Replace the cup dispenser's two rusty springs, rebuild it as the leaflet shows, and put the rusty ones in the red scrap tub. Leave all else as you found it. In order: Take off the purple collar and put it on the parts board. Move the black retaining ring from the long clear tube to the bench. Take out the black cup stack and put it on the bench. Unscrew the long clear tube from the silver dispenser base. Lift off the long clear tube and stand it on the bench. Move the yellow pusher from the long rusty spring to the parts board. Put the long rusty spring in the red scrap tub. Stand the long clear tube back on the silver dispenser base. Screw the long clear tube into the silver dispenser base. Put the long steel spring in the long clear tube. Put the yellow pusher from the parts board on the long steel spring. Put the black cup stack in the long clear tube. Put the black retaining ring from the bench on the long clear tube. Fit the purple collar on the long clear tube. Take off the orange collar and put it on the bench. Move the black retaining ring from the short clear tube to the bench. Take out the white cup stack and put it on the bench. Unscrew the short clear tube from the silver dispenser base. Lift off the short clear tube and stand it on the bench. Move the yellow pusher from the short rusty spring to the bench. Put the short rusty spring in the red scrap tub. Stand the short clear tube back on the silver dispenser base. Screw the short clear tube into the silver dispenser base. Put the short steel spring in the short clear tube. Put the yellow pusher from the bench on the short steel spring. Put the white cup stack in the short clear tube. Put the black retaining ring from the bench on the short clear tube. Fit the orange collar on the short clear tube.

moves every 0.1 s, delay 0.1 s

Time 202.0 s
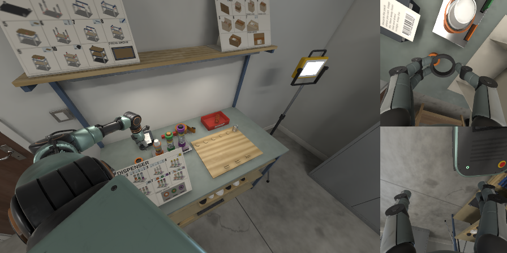C544 R556765193512599509421504562126t500425646i512574647m488574647e536630173 L418670379500600500576500435043t500530645i512471646m488470647e390583310 E535543

L470536471
L470538471
L473540471
L476541473
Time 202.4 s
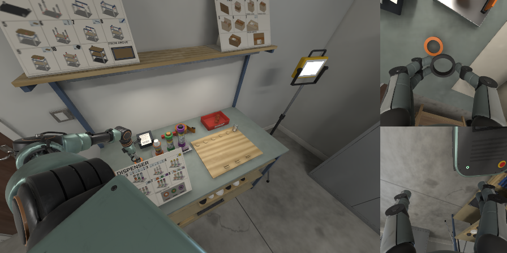C544 R556765193512599509421504562126t500425646i512574647m488574647e535630173 L404686367500600500576500436043t500530645i512471646m488470647e385581305 E535543

L482541478
L489537485
L496529492
L500518497
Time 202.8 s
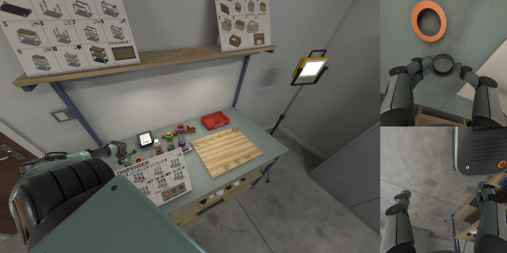C544 R556765193512599509421504562126t500425646i512574647m488574647e536630173 L396704358500600500576500436043t500530645i512471646m488470647e388596296 E535543

L501509499
hold
hold
hold
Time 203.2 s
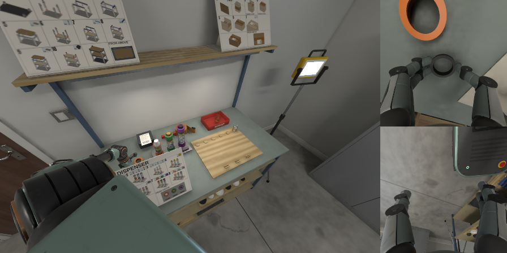C544 R556765193512599509421504562126t500425646i512574647m488574647e535630173 L395709357500600500576500435043t500530645i512471646m488470647e391601295 E535543

hold
L501499500
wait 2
L501500500
hold
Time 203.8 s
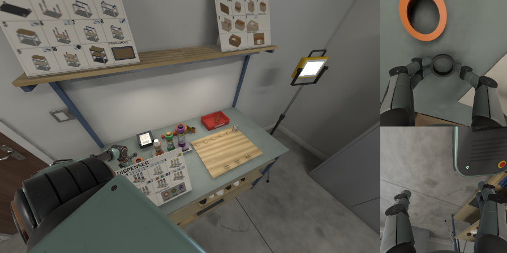C544 R556765193512599509421504562126t500425646i512574647m488574647e535630173 L396709358500600500576500436043t500530645i512471646m488470647e391601295 E535543

hold
L500499499
hold
hold
L501499500
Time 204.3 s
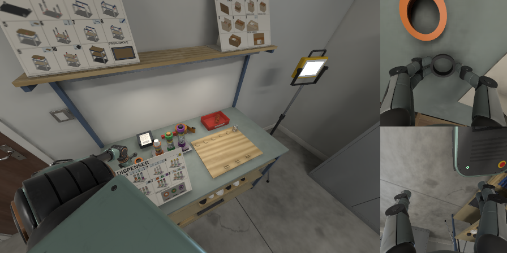C544 R556765193512599509421504562126t500425646i512574647m488574647e535630173 L395709358500600500576500436043t500530645i512471646m488470647e391601295 E535543

Lt500487497i500509499m500511498
L501499500500499500500t500494499i500504499m500505499
Lt500501500i500499500m500499500
L501500499500498500500t500502500i500498500m500498500
L501499499500497500500t500503500i500497500m500497500
